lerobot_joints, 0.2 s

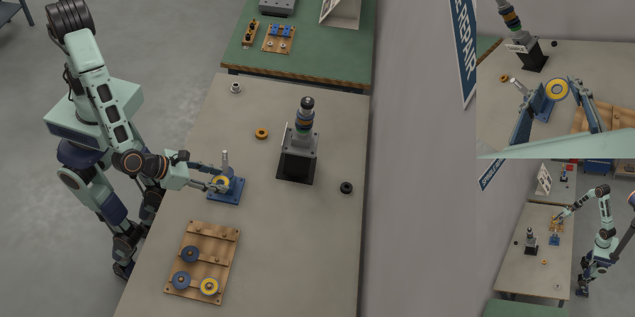R joints 42 27 3 120 77 53 40, 523 -126 1062, 64 50 -59, 63 -78 2, 54. Torso joints 424. Base. Camera 856 -799 2061, -24 59 -77, 93 37 0
{"j1.pos": 42.5, "j2.pos": 27.3, "j3.pos": 2.7, "j4.pos": 120.2, "j5.pos": 76.6, "j6.pos": 53.4, "j7.pos": 39.5, "grip.pos": 39, "t1.pos": 424.1, "forward.pos": 0.0, "left.pos": 0.0, "turn_left.pos": 0.0}

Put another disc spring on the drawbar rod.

{"j1.pos": 40.2, "j2.pos": 22.3, "j3.pos": 3.8, "j4.pos": 122.8, "j5.pos": 73.1, "j6.pos": 55.3, "j7.pos": 42.6, "grip.pos": 33, "t1.pos": 424.1, "forward.pos": 0.0, "left.pos": -0.2, "turn_left.pos": 0.0}
